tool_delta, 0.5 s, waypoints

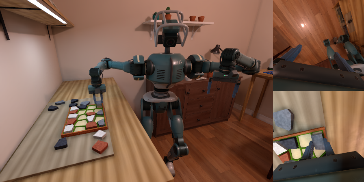R -269 399 842, -1 100 1, 95 1 31, 33. L 467 277 683, 0 100 1, -90 0 43, 110. Base. Camera 462, 0 36 93, 100 1 0

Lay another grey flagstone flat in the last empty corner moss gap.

R498500516500500500492 L500500500 B500500500
